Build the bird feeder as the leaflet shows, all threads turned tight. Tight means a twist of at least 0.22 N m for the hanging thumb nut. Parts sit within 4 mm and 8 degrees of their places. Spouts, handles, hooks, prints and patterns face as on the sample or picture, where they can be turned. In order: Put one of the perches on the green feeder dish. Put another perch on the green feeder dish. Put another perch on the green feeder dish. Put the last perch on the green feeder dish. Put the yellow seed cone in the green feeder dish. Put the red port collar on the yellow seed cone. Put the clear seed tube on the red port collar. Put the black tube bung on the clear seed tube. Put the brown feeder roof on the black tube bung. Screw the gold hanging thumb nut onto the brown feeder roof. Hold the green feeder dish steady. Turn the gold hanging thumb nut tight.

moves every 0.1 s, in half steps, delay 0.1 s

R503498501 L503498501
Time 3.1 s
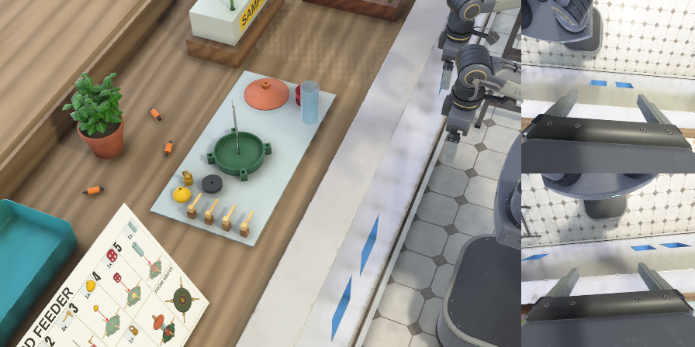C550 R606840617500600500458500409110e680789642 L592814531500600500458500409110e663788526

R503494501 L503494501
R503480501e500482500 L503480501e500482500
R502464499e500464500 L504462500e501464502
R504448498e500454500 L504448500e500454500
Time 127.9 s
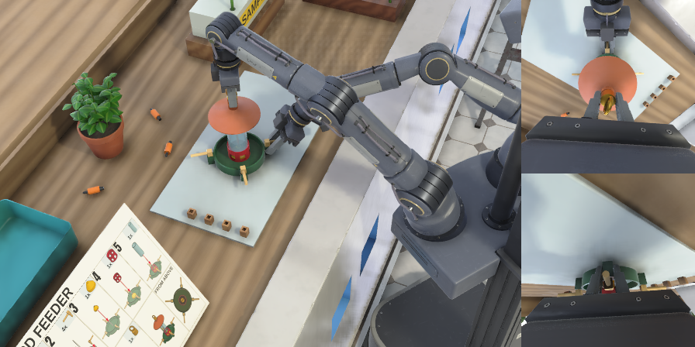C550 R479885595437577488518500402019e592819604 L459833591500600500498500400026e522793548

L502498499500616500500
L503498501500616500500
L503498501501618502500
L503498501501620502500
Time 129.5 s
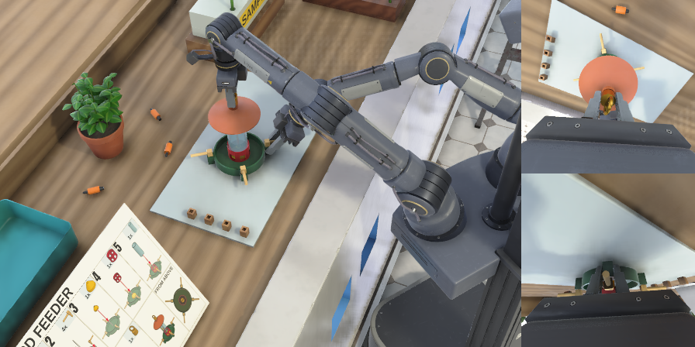C550 R479885595437577488518500402019e592819604 L459833591500600500517500599026e518797543

hold
L504498500500500500515
hold
hold
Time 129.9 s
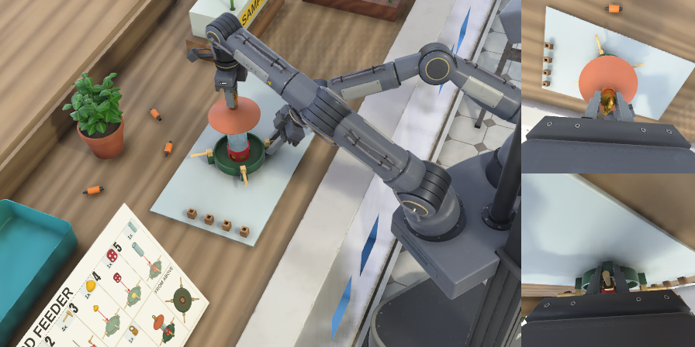C550 R479885595437577488518500402019e592819604 L459833591500600500519500598027e518797543

hold
hold
L504498498500470500500
L504498498500426500500
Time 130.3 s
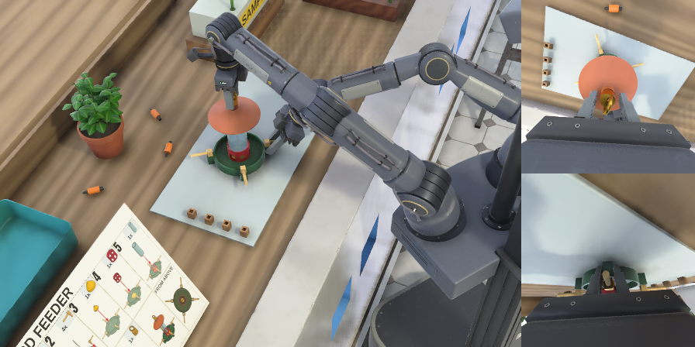C550 R479885595437577488518500402019e592819604 L459833591500600500518500598041e518797544

L504498498500394500500
L504498500500384500500
L504498498500384500500
L504496500500386500500
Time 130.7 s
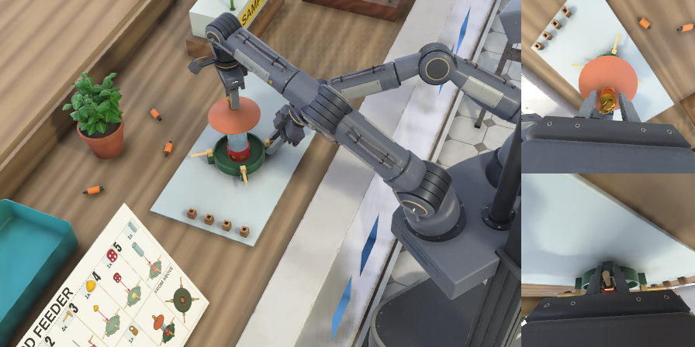C550 R479885595437577488518500402019e592819604 L459833591500600500447500585041e519796545

L504496498500384500500
L504498498500382500500
L504498500500384500500
L506498499500382500500
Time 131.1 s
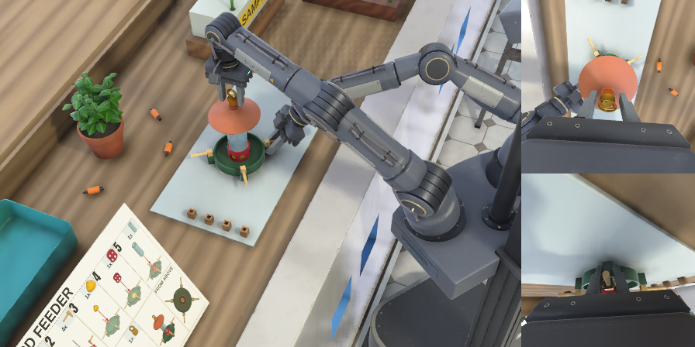C550 R479885595437577488518500402019e592819604 L459833591500600500404500529041e520795546

L504498498500384500500
L504498498500384500500e499502503
L504500500500382500500
L504500498500384500500
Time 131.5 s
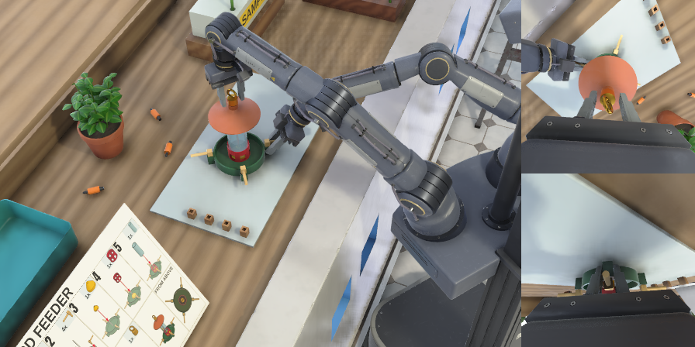C550 R479885595437577488518500402019e592819604 L459833591500600500414500448041e521794547

L504498498500382500500
L504498500500382500500
L504498500500382500500
L504498498500384500500
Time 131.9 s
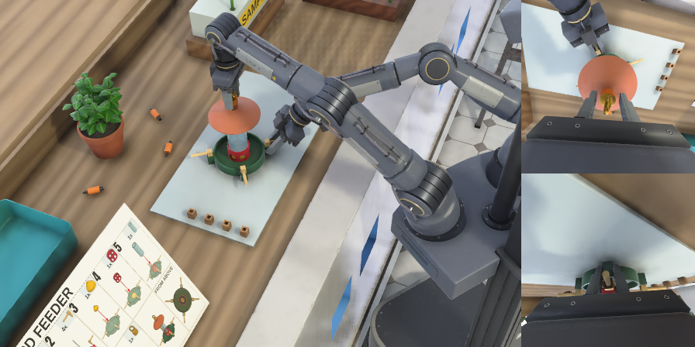C550 R479885595437577488518500402019e592818604 L459833591500600500480500402041e522793548

L504496498500384500500
L504498500500382500500
L504498500500384500500
L504498500501382502500
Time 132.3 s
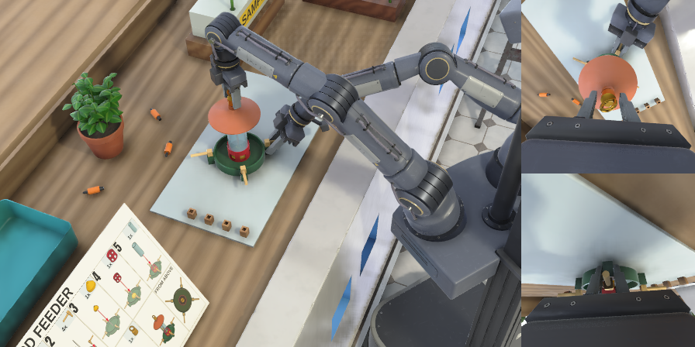C550 R479885595437577488518500402019e592818604 L459833591500600500559500419041e523793550

L504498498499384503500
L504498498500382500500
L504498500500382500500
L504498498500382500500
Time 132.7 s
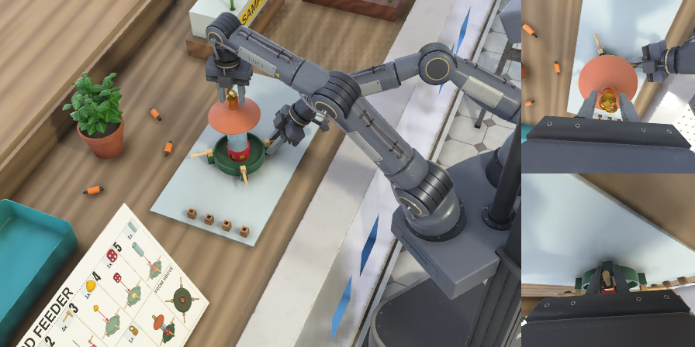C550 R479885595437577488518500402019e592818604 L459833591500600500600500499041e525792552

L504498498500384500500e498504505
L504498498500384500500
L504498498500412500500
L504496500501456502500
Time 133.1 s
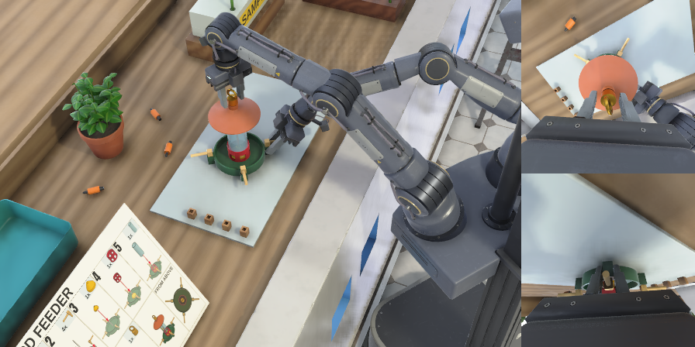C550 R479885595437577488518500402019e592818604 L459833591500600500569500572041e526792553

hold
L504498498500500500477
hold
L504498500500500500500
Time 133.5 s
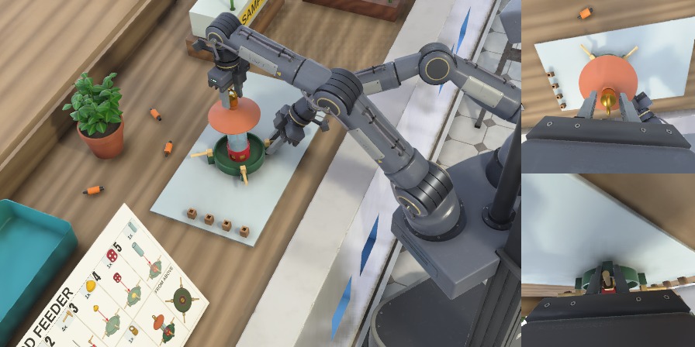C550 R479885595437577488518500402019e592818604 L459833591500600500561500579041e526792553

hold
hold
hold
hold
L504498498500528500500
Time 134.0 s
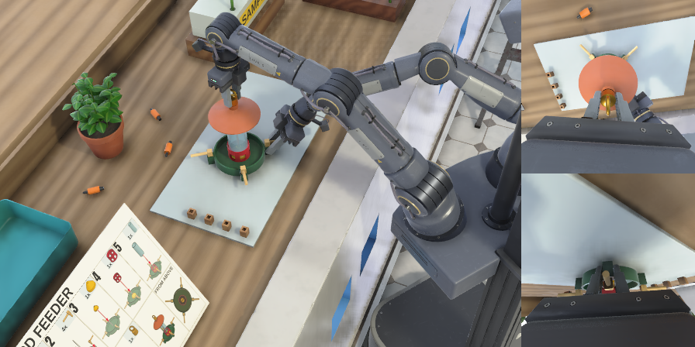C550 R479885595437577488518500402019e592818604 L459833591500600500561500579026e526792553

L504498498500574500500
L504498498500606500500
L504498498500614500500
L504498498500616500500
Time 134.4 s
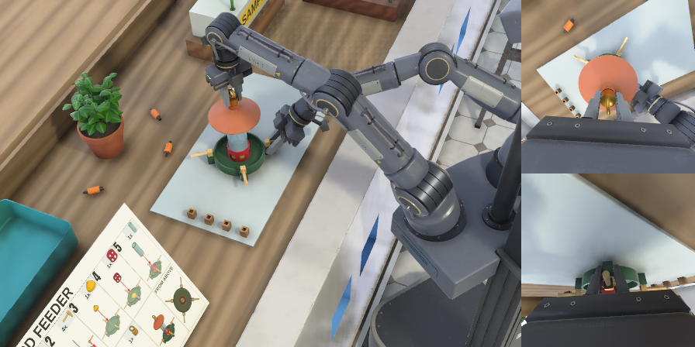C550 R479885595437577488518500402019e592818604 L459833591500600500589500546026e525792552

L504498498500616500500
L504498498500616500500
L502498499500618500500
L502498499500618500500
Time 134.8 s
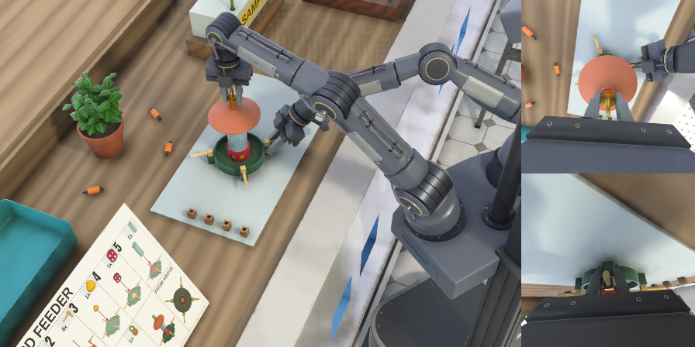C550 R479885595437577488518500402019e592819604 L459833591500600500590500456026e524792550

L502498499500616500500
L504498498501616502500
L502498499500616500500
L502498499500618500500
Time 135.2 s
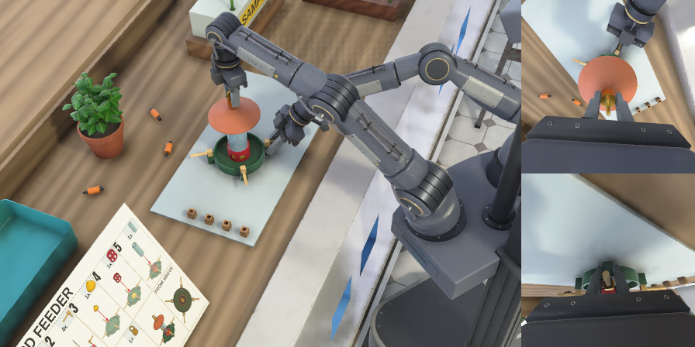C550 R479885595437577488518500402019e592819604 L459833591500600500529500404026e523793549

L502498499500618500500e486510491
L502498499500616500500
L502498499500616500500
L502498499500616500500
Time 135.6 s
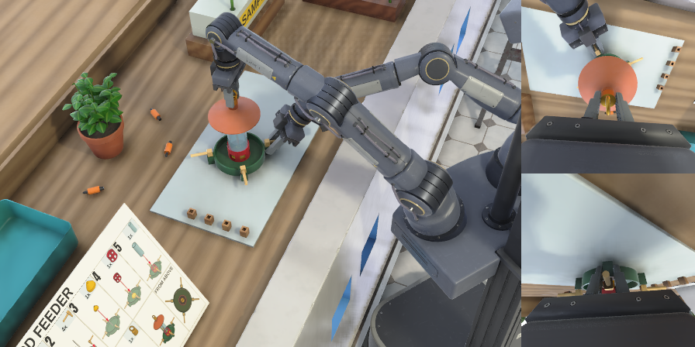C550 R479885595437577488518500402019e592819604 L459833591500600500457500410026e522794547

L502498499500616500500
L503498501500618500500
L504498500500616500500
L504498500500616500500
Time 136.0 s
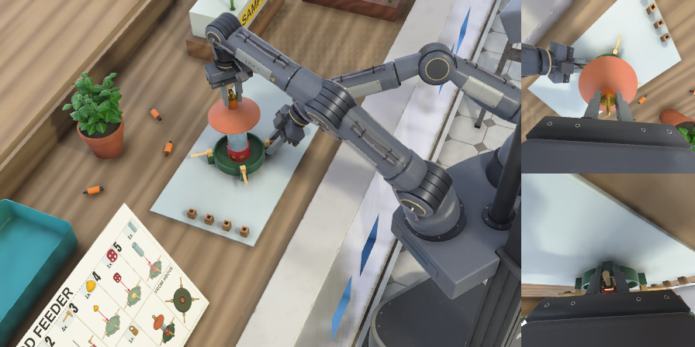C550 R479885595437577488518500402019e592819604 L459833591500600500402500480026e520794546

L503498501500618500500
L503498501500618500500
L503498501500618500500
L504498500500618500500
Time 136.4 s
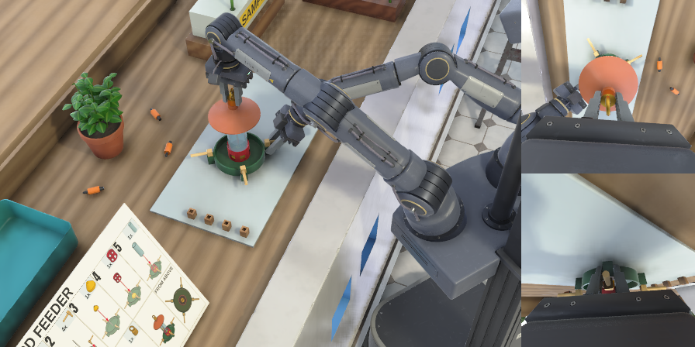C550 R479885595437577488518500402019e592818604 L459833591500600500419500559026e519795545

L504498500500618500500
L504498500500618500500
L504498500500616500500
L504498500500588500500
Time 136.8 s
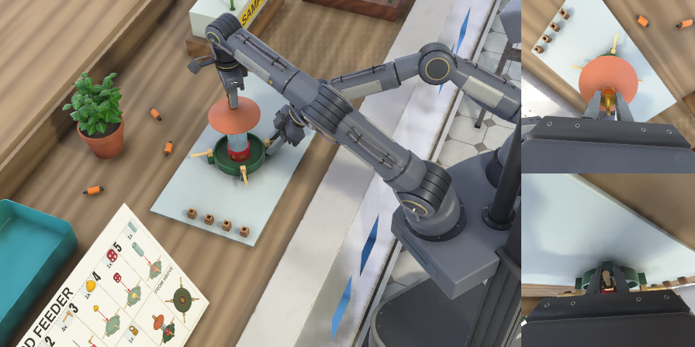C550 R479885595437577488518500402019e592818604 L459833591500600500489500599026e518796544

L504498500500544500500
hold
hold
hold
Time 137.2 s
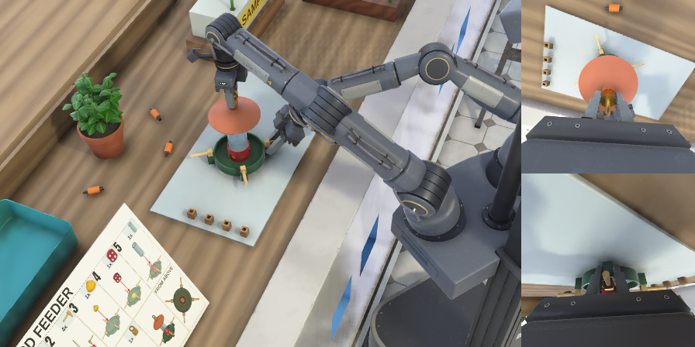C550 R479885595437577488518500402019e592818604 L459833591500600500519500598026e518796543

hold
hold
L504500500
hold
hold
L504500500500500500515
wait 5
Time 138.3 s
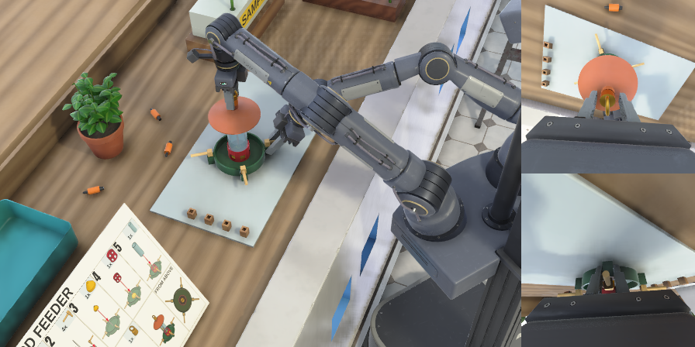C550 R479885595437577488518500402019e592818604 L459833591500600500519500598041e518796544

L504496498500490500500
L504496498500454500500e496506502
L504498498500416500500
L504498498498396501500
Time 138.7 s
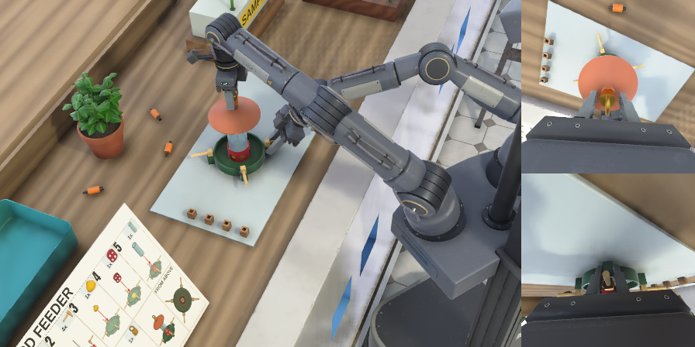C550 R479885595437577488518500402019e592818604 L459833591500600500506500600041e518796544

L504498500498392501500
L504498500500392500500
L504498498501392502500
L504498498501390502500
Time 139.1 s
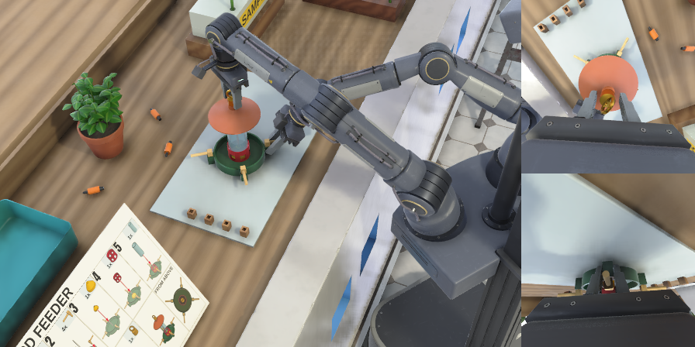C550 R479885595437577488518500402019e592818604 L459833591500600500437500577041e519796545

L504498498500390500500
L504498498500390500500
L504498500500392500500
L504498500500392500500
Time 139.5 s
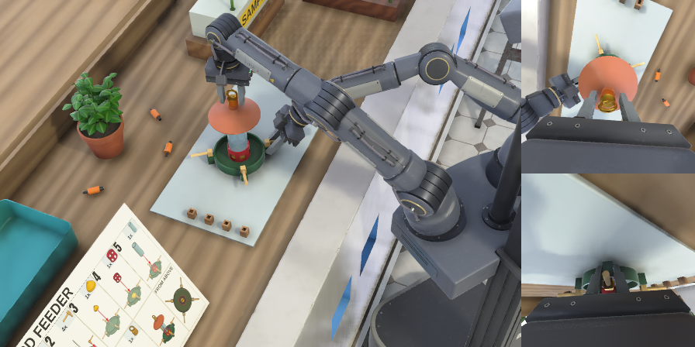C550 R479885595437577488518500402019e592818604 L459833591500600500400500502041e521794546

L504498498500390500500
L504498500500392500500
L504498500500392500500e500504504
L504498498500394500500
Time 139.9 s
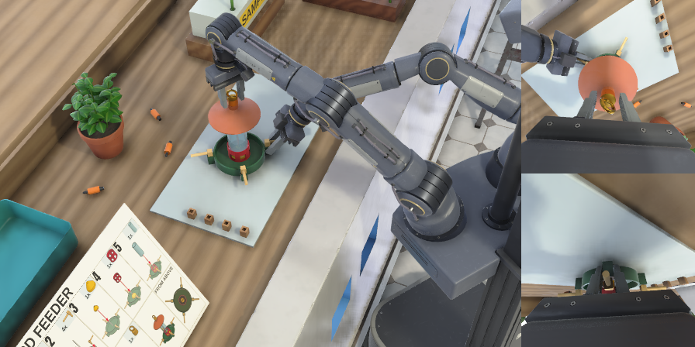C550 R479885595437577488518500402019e592818604 L459833591500600500421500438041e522794547

L504498498500392500500
L504498500501392502500
L504498500501392502500
L504498498500394500500
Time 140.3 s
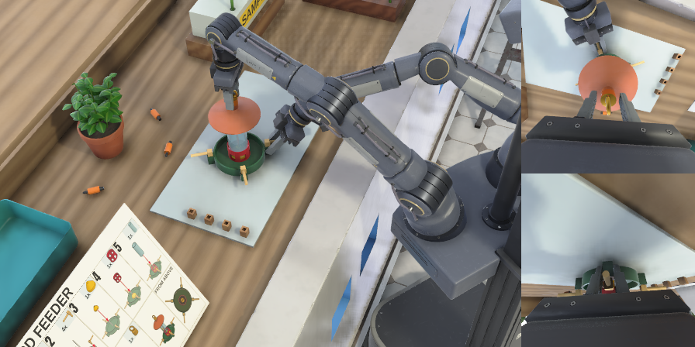C550 R479885595437577488518500402019e592819604 L459833591500600500495500400041e523793548

L504496498500402500500
L504498500500438500500
L504498498500476500500
hold
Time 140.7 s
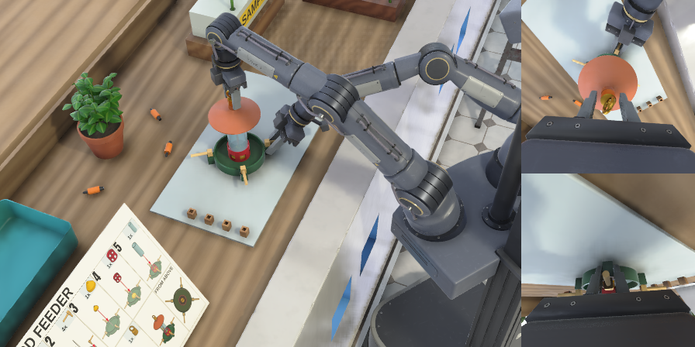C550 R479885595437577488518500402019e592819604 L459833591500600500548500412041e523793549

L504498498500500500477
hold
hold
hold
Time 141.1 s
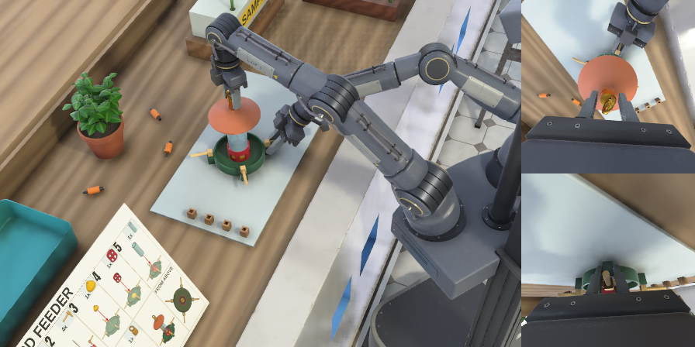C550 R479885595437577488518500402019e592819604 L459833591500600500549500413027e523793549

hold
hold
L504498500501510502500
L504498500501548502500
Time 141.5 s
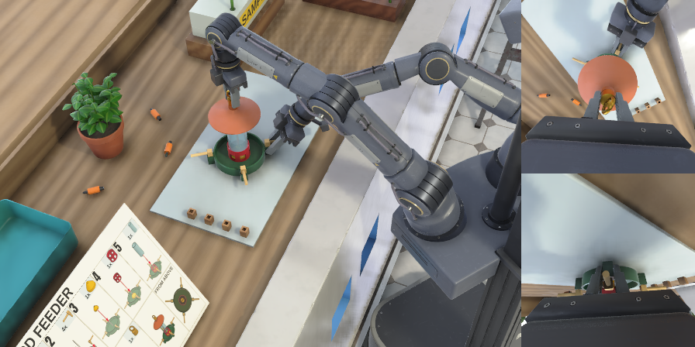C550 R479885595437577488518500402019e592818604 L459833591500600500547500412026e523793549

L504498500500586500500
L504498500500606500500
L504498500500608500500
L504498500500608500500
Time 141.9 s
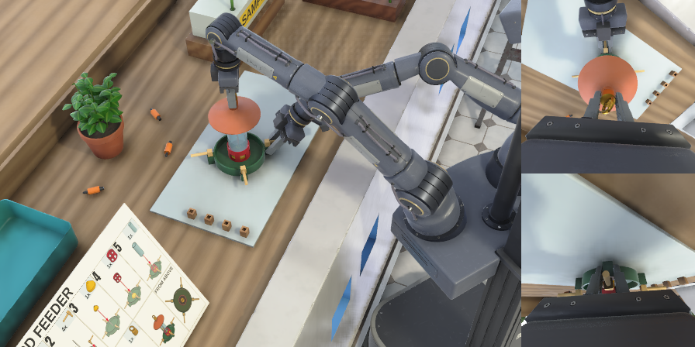C550 R479885595437577488518500402019e592818604 L459833591500600500482500402026e523793548

L504498500500608500500
L504498498500606500500
L504498498500608500500
L504498498500608500500
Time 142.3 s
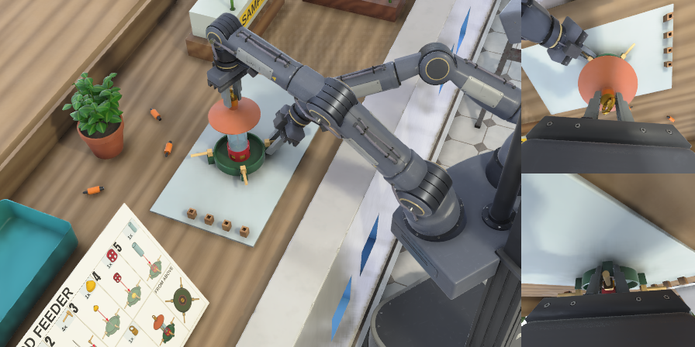C550 R479885595437577488518500402019e592818604 L459833591500600500425500433026e522793547

L504498498500610500500e486510491
L504498498500606500500
L504498498500606500500
L504498498500606500500
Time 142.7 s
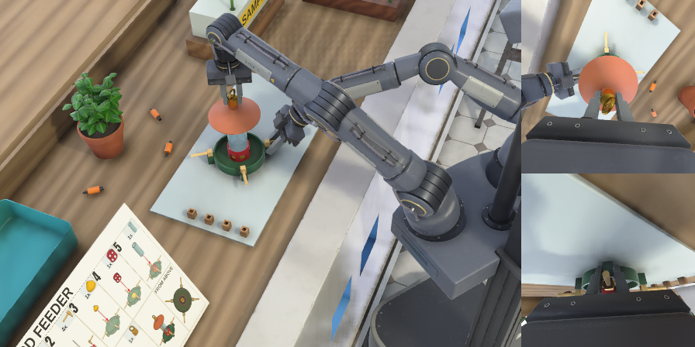C550 R479885595437577488518500402019e592818604 L459833591500600500401500515026e520794545

L504498498500608500500
L504498498500608500500
L504498498500608500500
L504498498500608500500
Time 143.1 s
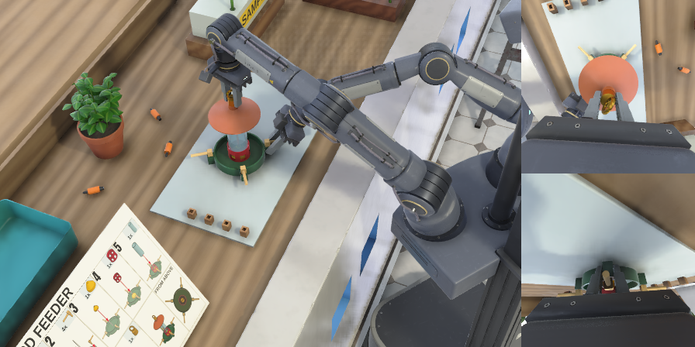C550 R479885595437577488518500402019e592819604 L459833591500600500439500579026e519795544

L504498498500608500500
L504498498500606500500
L502498499498598501500
L502498499498562501500
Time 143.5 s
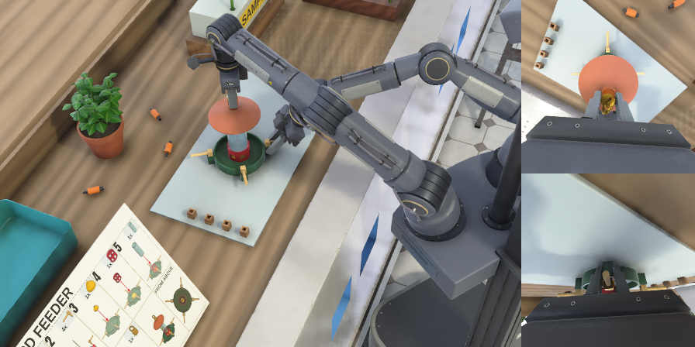C550 R479885595437577488518500402019e592819604 L459833591500600500508500600026e518796543

L502498499498524501500
hold
hold
L504498498498498501515
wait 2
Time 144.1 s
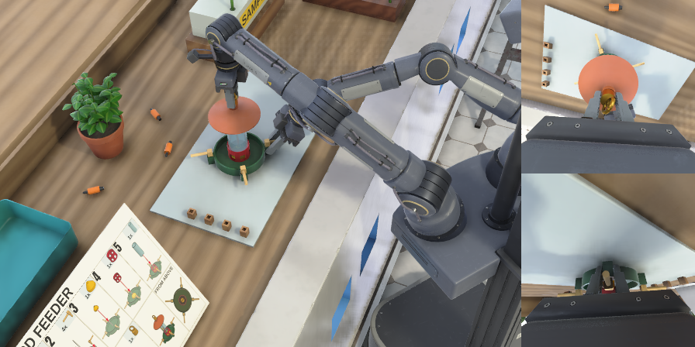C550 R479885595437577488518500402019e592819604 L459833591500600500519500598026e518796543

hold
hold
L504498500500500500500
L504498500500490500500
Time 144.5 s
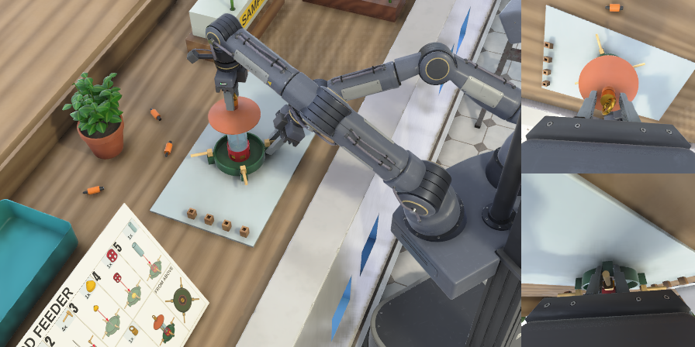C550 R479885595437577488518500402019e592818604 L459834591500600500519500598041e518796543

L504498500500450500500
L504498500500408500500
L504496500501386502500
L504496498501384502500
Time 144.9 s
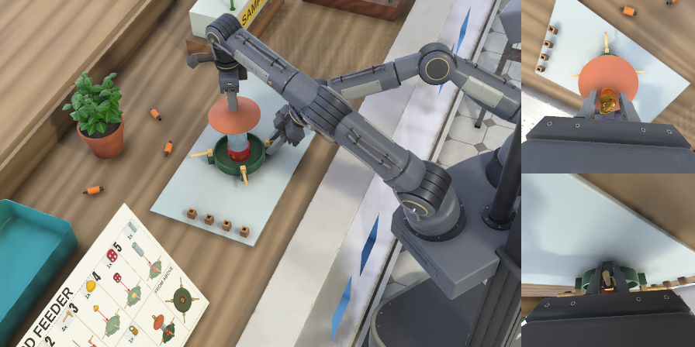C550 R479885595437577488518500402019e592818604 L459834591500600500486500599041e518796544

L505498497500384500500
L504500500500384500500e498504505
L504498500500384500500
L504498498500384500500
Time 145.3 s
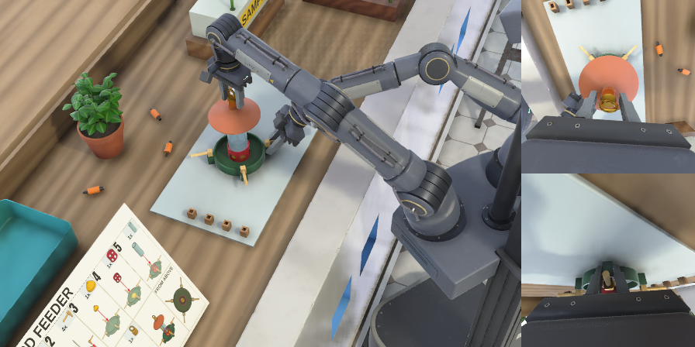C550 R479885595437577488518500402019e592819604 L459834591500600500412500547041e520795545

L504498498500386500500
L504498500500384500500
L504498500500382500500
L504498498500382500500
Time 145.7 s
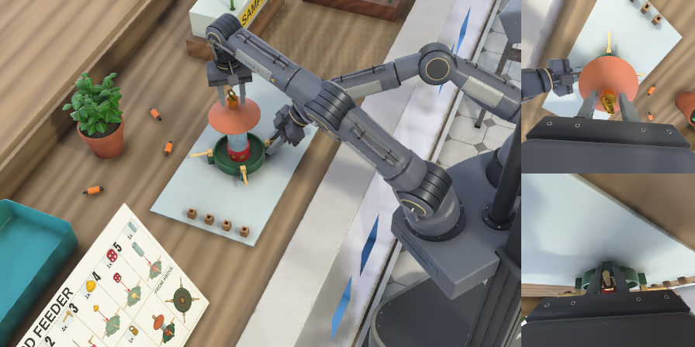C550 R479885595437577488518500402019e592819604 L459834591500600500402500478041e521794546

L504498498501384502500
L504496498501382502500
L504496500500384500500
L504498500500382500500
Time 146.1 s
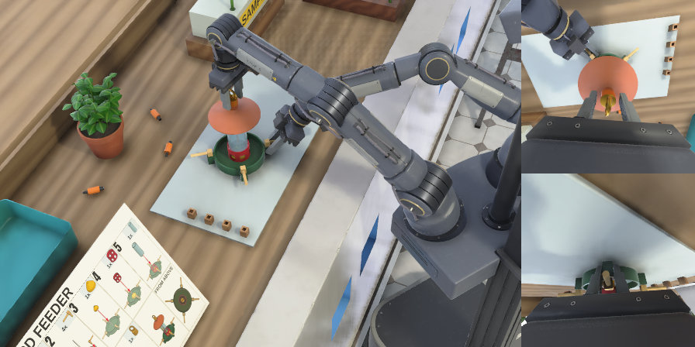C550 R479885595437577488518500402019e592819604 L459833591500600500461500408041e523793547

L504500498500384500500
L504498498500382500500
L504496500500382500500
L504498500501384502500
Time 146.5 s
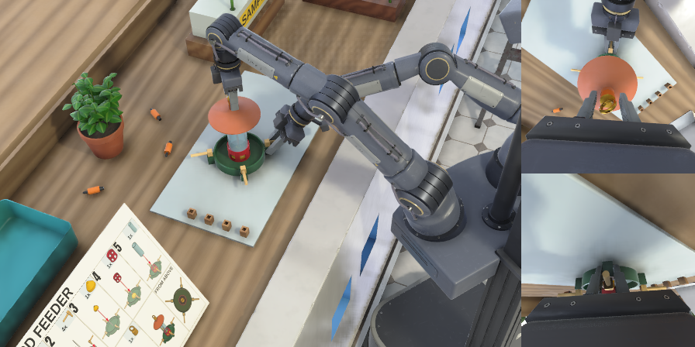C550 R479885595437577488518500402019e592819604 L459834591500600500541500409041e524793549

L504498500501382502500
L504498498500384500500e497502504
L504498498500382500500
L504498498500382500500
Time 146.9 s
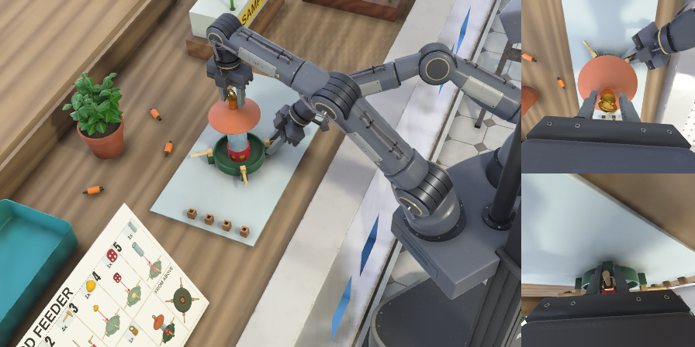C550 R479885595437577488518500402019e592818604 L460834591500600500595500468041e524792550

L504498500501382502500
L504498500501384502500
L504498498500382500500
L504498500500392500500
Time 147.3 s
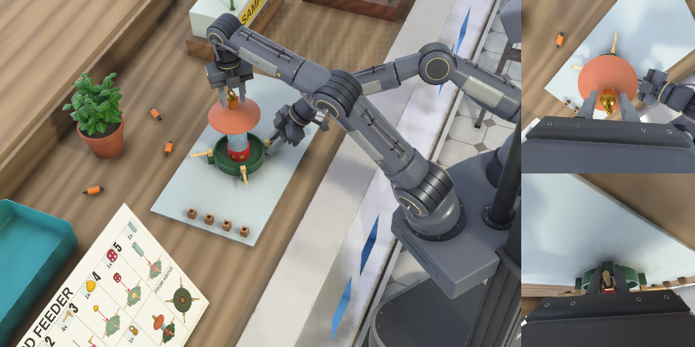C550 R479885595437577488518500402019e592818604 L459834591500600500592500539041e526791551

L503498501500434500500
hold
L504498498
L504498498500500500477
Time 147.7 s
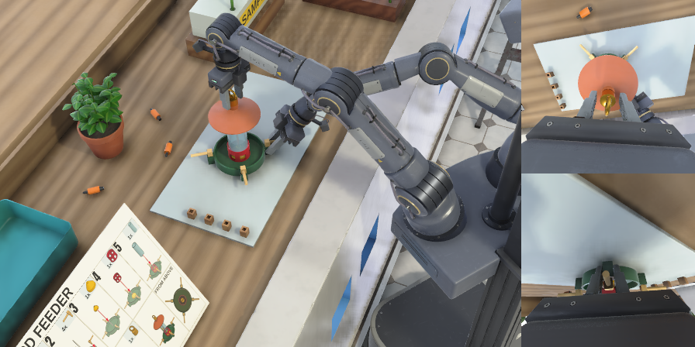C550 R479885595437577488518500402019e592818604 L459833591500600500561500579041e526791553

hold
L504498500
hold
hold
hold
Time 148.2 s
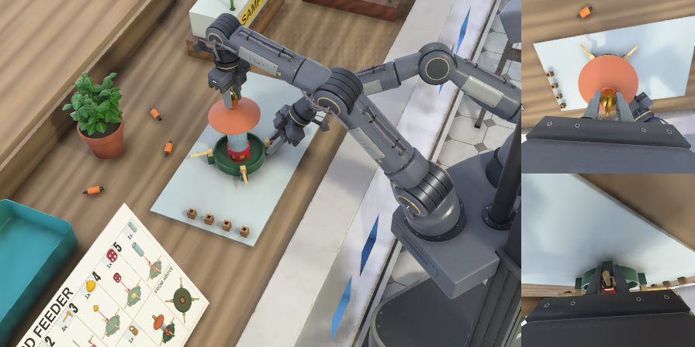C550 R479885595437577488518500402019e592818604 L459834591500600500561500579026e526791553

L504498500500510500500
L504498500500550500500
L504498500500592500500
L504498500500614500500
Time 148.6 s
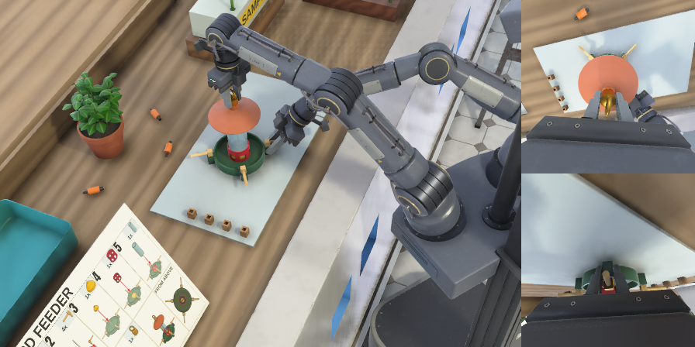C550 R479885595437577488518500402019e592818604 L459834591500600500577500563026e526791552

L504498498500616500500
L504498498500616500500
L504498498500618500500
L504498498500616500500
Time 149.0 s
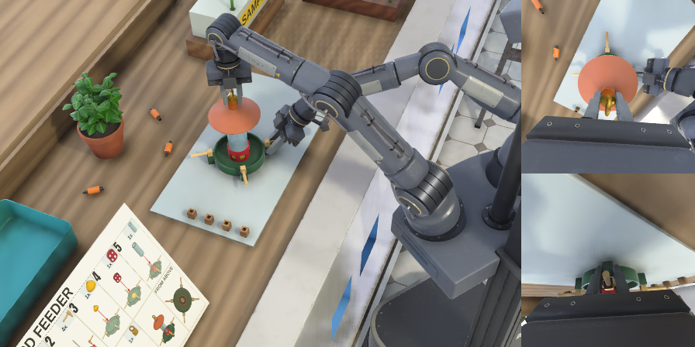C550 R479885595437577488518500402019e592818604 L459834591500600500599500486026e525792550

L504498498500618500500
L504498500500616500500
L504498500500618500500
L504498500500618500500
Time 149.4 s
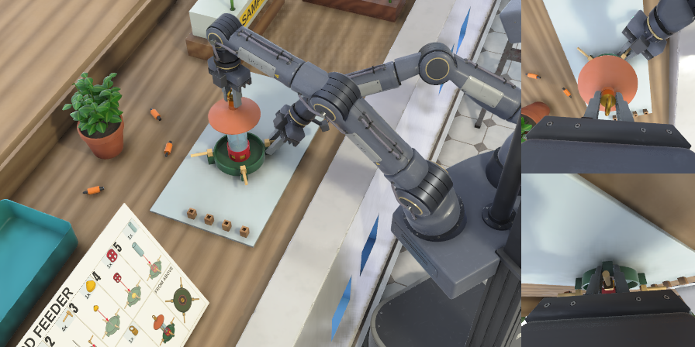C550 R479885595437577488518500402019e592818604 L459834591500600500565500424026e524792549

L504498500500618500500
L504498498500616500500e486512491
L504498498500618500500
L504498498500616500500
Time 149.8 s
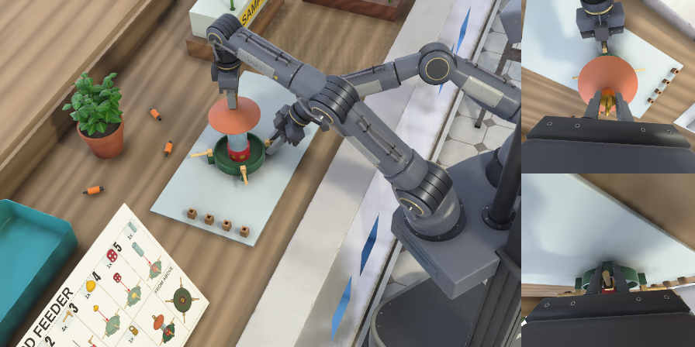C550 R479885595437577488518500402019e592819604 L459834591500600500477500403026e522793547

L504498500500618500500
L504498500500618500500
L504498500500608500500
L504498500500468500500
